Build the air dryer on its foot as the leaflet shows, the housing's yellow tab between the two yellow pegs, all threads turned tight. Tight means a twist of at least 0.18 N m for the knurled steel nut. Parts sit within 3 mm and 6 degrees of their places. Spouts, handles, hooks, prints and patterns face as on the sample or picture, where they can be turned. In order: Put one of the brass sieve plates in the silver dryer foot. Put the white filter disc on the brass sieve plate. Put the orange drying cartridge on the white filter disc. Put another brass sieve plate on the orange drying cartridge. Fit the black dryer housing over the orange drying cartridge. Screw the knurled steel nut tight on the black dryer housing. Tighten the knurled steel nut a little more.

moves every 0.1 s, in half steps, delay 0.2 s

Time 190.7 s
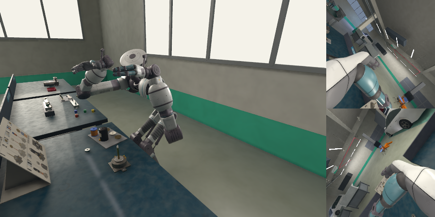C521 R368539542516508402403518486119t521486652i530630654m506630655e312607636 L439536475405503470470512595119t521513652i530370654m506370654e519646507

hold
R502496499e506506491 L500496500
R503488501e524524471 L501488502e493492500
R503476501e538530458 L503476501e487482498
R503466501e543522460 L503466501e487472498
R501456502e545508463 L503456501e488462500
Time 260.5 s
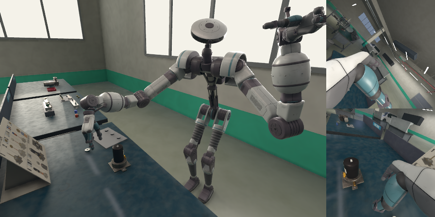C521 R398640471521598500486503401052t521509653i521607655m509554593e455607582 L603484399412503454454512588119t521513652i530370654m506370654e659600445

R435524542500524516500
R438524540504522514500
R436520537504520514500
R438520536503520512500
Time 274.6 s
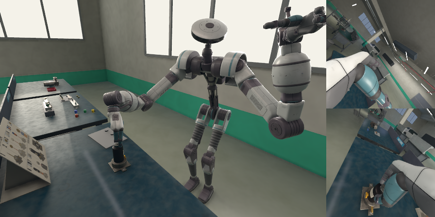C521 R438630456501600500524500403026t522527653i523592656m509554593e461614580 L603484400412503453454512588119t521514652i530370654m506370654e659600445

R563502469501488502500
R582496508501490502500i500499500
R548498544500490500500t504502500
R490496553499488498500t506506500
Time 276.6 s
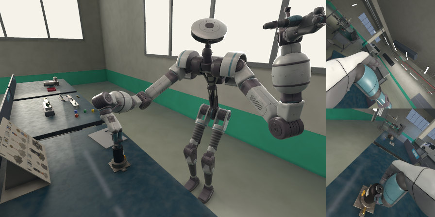C521 R437630453501600501555500416025t521527653i522590655m509554593e460606571 L603484399412503453454512588119t521514652i530370654m506370654e659600445

Rt500505500i500495500
R500500500t500505500i501495500
Rt500505500i501494500
Rt500504500i500498500
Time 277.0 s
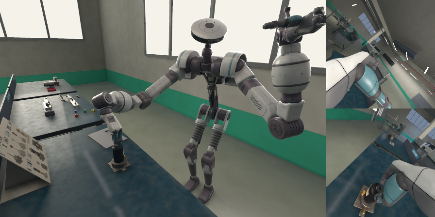C521 R437630453501600501555500416019t521531653i522586655m509554593e460607571 L603484399412503453454512588119t521514652i530370654m506370654e659600445

Rt500504500i500500499
Rt500504499i501493499
Rt501515495i503481495m500500497
Rt502526491i504471491m500499496
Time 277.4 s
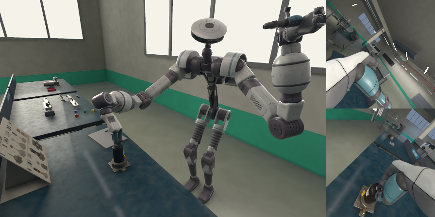C521 R437630453500600501555500416014t522535654i523584655m509554593e460607571 L603484399412503453454512588119t521514652i530370654m506370654e659600445

Rt503528490i505469489
Rt503528490m500500496
R498500501m500500496
R498500501500508500500i505470489m500500496
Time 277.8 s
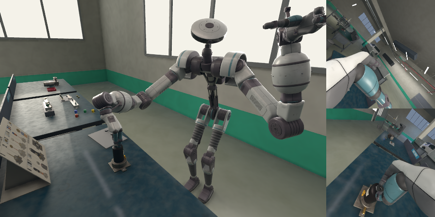C521 R437630453501600501555500416011t521537653i523582655m509554589e460607571 L603484399412503453454512588119t521514652i530370654m506370654e659600445

R498500501500520500500m500500496
R498500501500530500500
R498500501500536500500m500500496
R498500501500538500500
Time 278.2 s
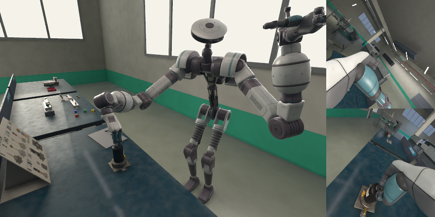C521 R437630453501600501546500411010t521537653i523582655m509554584e460608572 L603484399412503453454512588119t521514652i530370654m506370654e659600445

R498500501499538503500m500500497
R498500501499538503500
R498500501500538500500m500501498
R498500501500538500500
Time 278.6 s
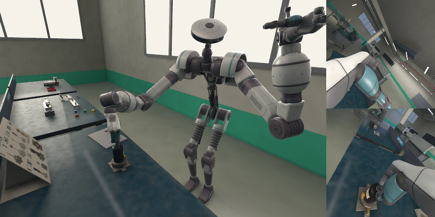C521 R437630453500600501520501402010t520537652i523582655m509554580e461612577 L603484399412503453454512588119t521514652i530370654m506370654e659600445

R497500502498536501500t508527491m500502499
R497500502498524501500
hold
hold
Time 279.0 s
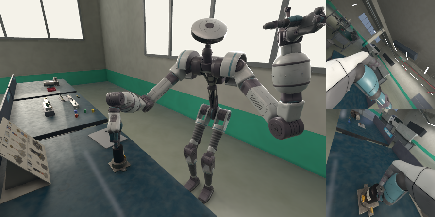C521 R438630453501600500494500400011t517538652i523581655m509556579e464616580 L603484399412503453454512588119t521514652i530370654m506370654e659600445

R496500500501516502500
R496500500501526502500t510528491
R497500502500520500500
R495500503
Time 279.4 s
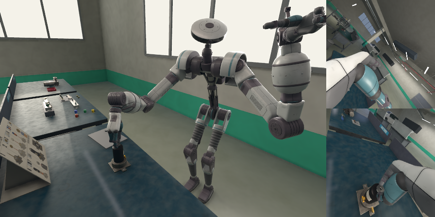C521 R438630453501600501486501401011t517537652i523581655m509556579e464617580 L603484399412503453454512588119t521514652i530370654m506370654e659600445

Rt512528491i505471490
hold
R495500503499504503500
R497500502499516503500
R498500504500526500500
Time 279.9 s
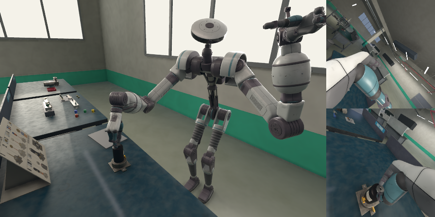C521 R437630453501600500481501402011t517537652i524581655m509556579e465618580 L603484399412503453454512588119t521514652i530370654m506370654e659600445

R498500504500520500500t512529490
hold
hold
Rt511522494i502478493
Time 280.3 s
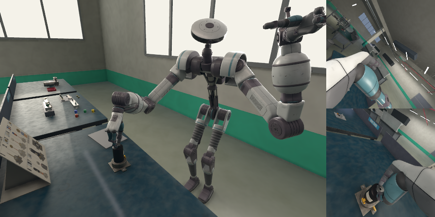C521 R437630453501600500469500405011t517537652i525581655m509556579e467620580 L603484399412503453454512588119t521514652i530370654m506370654e659600445

Rt504507498i500492498
Rt500499500i500501500
hold
Rt500499500
Ri500500499
Rt500497500i499501500
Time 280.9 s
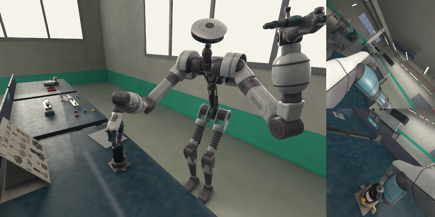C521 R437630453501600500468500405014t516536652i525583655m509556579e467620580 L603484399412503453454512588119t521514652i530370654m506370654e659600445

Rt502493500i499505499m500499504
Rt503489501i497510500m500498508
Rt504490501i497511499m500498509
Ri498506500m500499509
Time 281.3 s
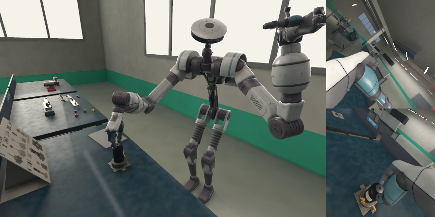C521 R437630453501600500468500405020t517531652i524587655m509556581e467620580 L603484399412503453454512588119t521514652i530370654m506370654e659600445

Ri499500500m500500506
R500498500i500498500m500500504
R500482500
R501464502m500500501
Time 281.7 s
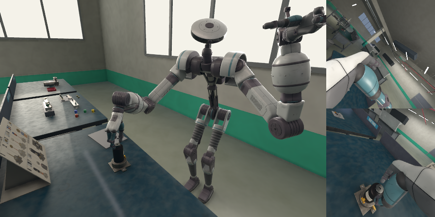C521 R437630453501600500468500405030t521523653i521594655m509554591e467620580 L603484399412503453454512588119t521514652i530370654m506370654e659600445

R506452506
R509452515501502497500
R510458520495508489500
R510468524490516480500
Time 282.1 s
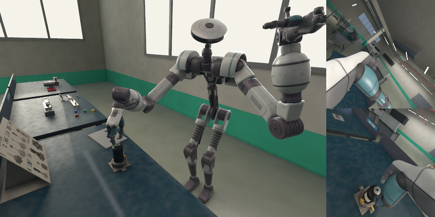C521 R438622454501600500468500405030t521523653i522593654m509554592e465618579 L603484399412503453454512588119t521514652i530370654m506370654e659600445

R514476531489518474500e507520524
R519474535489518474500
R520472537487520475500
R520474537488518477500
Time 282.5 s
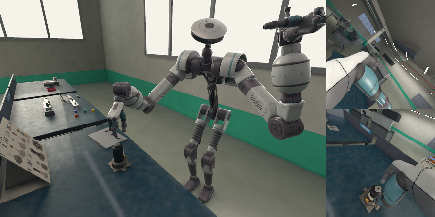C521 R441615460515599492458499409030t521523653i522593654m509554592e466620582 L603484399412503453454512588119t521514652i530370654m506370654e659600445

R520478532492516479500
R515482524494512483500
R508492514496506490500
hold
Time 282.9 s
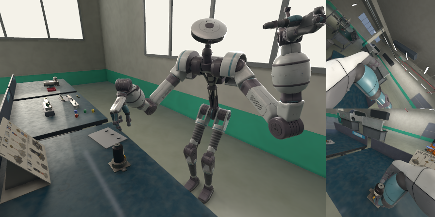C521 R446609467529594481446500416030t521523653i522593654m509554592e469626588 L603484400412503453454512588119t521514652i530370654m506370654e659600445

hold
hold
hold
hold
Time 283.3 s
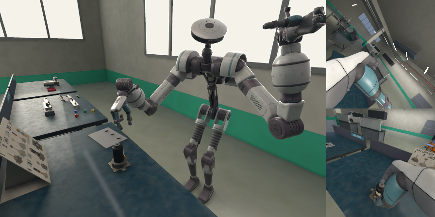C521 R447609468531593479445500417030t521523653i522593654m509554592e471627589 L603484399412503453454512588119t521514652i530370654m506370654e659600445

hold
hold
hold
hold
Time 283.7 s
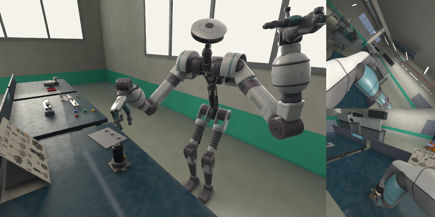C521 R447609468531593479445500417030t521523653i522593654m509554592e471627589 L603484399412503453454512588119t521514652i530370654m506370654e659600445

hold
hold
hold
hold
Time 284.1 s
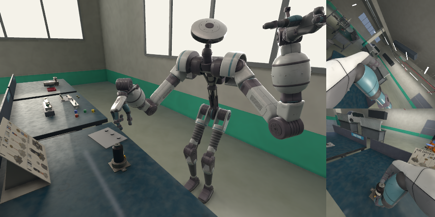C521 R447609468531593480445500417030t521523653i522593654m509554592e471627589 L603484399412503453454512588119t521514652i530370654m506370654e659600445

done
